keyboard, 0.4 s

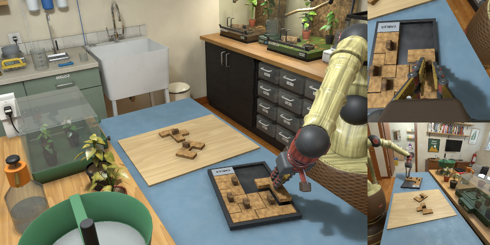R 266 665 886, -10 82 56, 99 1 16, 15. Base. Camera 1524, -3 44 90, 100 6 0

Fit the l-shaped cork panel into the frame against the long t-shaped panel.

> f3 x7
